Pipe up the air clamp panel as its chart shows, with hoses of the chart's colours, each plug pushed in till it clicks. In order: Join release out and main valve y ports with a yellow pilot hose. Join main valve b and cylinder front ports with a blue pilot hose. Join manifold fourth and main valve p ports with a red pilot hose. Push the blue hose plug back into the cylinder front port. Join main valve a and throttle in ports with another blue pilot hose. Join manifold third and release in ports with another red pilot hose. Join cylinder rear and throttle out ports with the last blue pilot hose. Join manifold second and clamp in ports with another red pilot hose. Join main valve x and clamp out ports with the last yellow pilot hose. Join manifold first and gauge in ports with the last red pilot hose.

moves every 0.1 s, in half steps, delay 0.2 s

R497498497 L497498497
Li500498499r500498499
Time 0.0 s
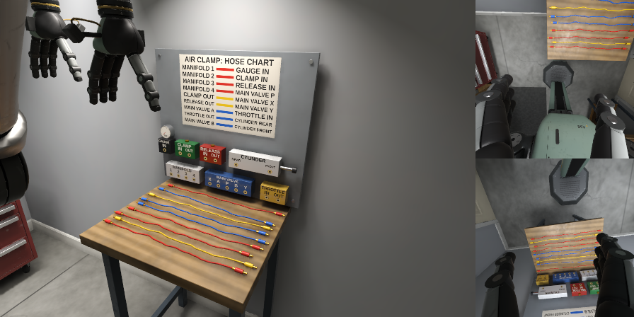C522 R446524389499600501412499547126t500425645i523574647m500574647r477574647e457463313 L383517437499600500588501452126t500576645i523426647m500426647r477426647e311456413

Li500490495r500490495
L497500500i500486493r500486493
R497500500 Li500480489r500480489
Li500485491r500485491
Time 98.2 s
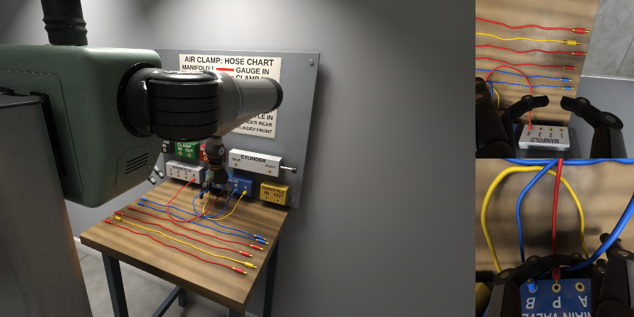C522 R489643495508598516409501542000t500492627i523578645m500509631r477578645e523527438 L411611477504600508409501542016t500517629i523397629m500484630r477398630e345510493

hold
hold
hold
hold
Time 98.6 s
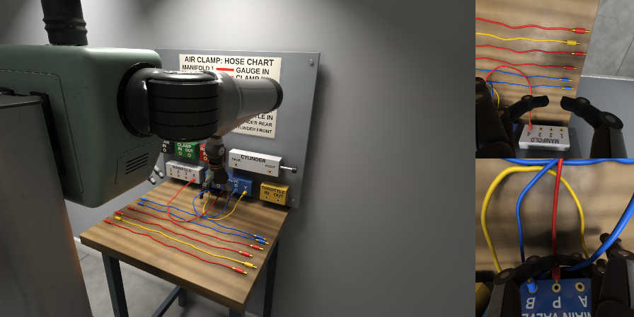C522 R489643495508598516409501542000t500492627i523578645m500509631r477578645e523527438 L411611477504600508409501542016t500517629i523397629m500484630r477398630e345510493

R506500504
R509498509
R510498511
R510498511
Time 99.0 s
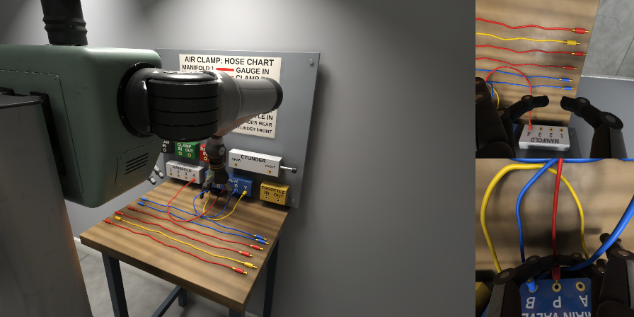C522 R490643496508598516409501542000t500492627i523578645m500509631r477578645e523527438 L411611477504600508409501542016t500517629i523397629m500484630r477398630e345510493

R508502512
R508504512
R507506510
R507504510
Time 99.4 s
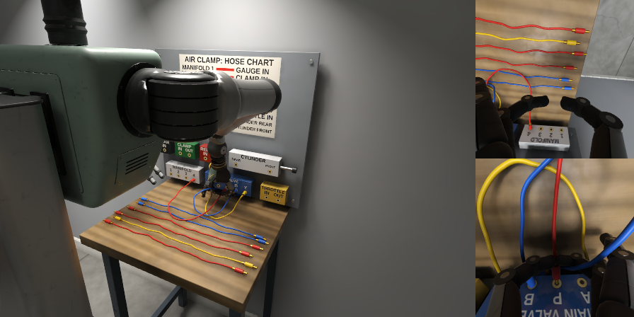C522 R492643499508598516409501542000t500492627i523578645m500509631r477578645e522528439 L411611477504600508409501542016t500517629i523397629m500484630r477398630e345510493

R507498510
R508492512
R509486514
R510482517
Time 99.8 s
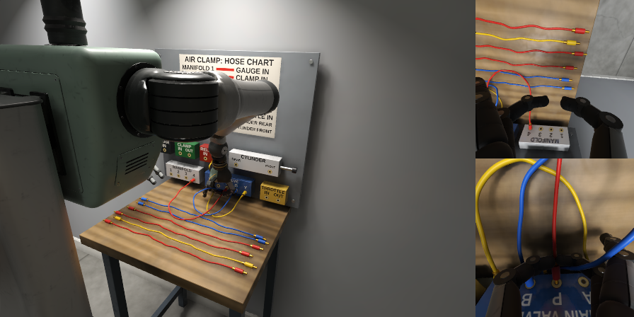C522 R492644501508599515409501541000t500492627i523578645m500509631r477578645e521529439 L411611477504600508409501542016t500517629i523397629m500484630r477398630e345510493

R512482521e490490507
R513484523e489486505
R515484528e489492505
R518484534
